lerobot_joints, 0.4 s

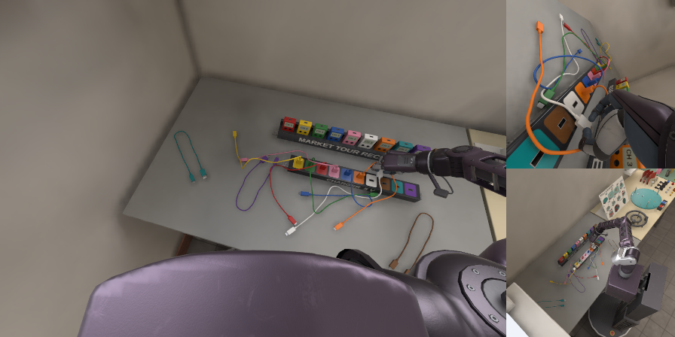R joints 61 75 -105 70 159 -45 -131, 407 -415 840, 26 -1 -96, 25 97 6, 6, tips 14 25 91, 15 49 92, 5 37 53, -9 36 47, -18 35 43. Torso joints 731. Base. Head 0 63. Camera 113 -4 1432, 45 0 -89, 0 -100 0
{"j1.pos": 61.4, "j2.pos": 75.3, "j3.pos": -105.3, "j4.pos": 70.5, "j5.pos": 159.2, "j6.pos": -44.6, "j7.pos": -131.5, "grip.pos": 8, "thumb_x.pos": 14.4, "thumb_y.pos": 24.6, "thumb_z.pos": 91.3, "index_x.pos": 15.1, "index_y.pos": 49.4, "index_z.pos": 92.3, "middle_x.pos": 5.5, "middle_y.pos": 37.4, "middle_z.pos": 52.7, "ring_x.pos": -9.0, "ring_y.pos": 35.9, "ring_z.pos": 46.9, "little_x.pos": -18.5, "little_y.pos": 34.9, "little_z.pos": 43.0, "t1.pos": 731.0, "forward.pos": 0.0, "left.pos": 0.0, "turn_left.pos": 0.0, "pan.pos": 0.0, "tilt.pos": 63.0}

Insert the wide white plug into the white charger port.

{"j1.pos": 55.2, "j2.pos": 73.6, "j3.pos": -99.2, "j4.pos": 67.5, "j5.pos": 158.6, "j6.pos": -45.3, "j7.pos": -132.3, "grip.pos": 0, "thumb_x.pos": 15.5, "thumb_y.pos": 31.6, "thumb_z.pos": 88.3, "index_x.pos": 16.6, "index_y.pos": 42.3, "index_z.pos": 89.4, "middle_x.pos": 5.5, "middle_y.pos": 37.4, "middle_z.pos": 52.6, "ring_x.pos": -8.7, "ring_y.pos": 36.1, "ring_z.pos": 47.0, "little_x.pos": -18.1, "little_y.pos": 34.9, "little_z.pos": 43.0, "t1.pos": 731.5, "forward.pos": 0.0, "left.pos": 0.0, "turn_left.pos": 0.0, "pan.pos": 0.1, "tilt.pos": 62.9}
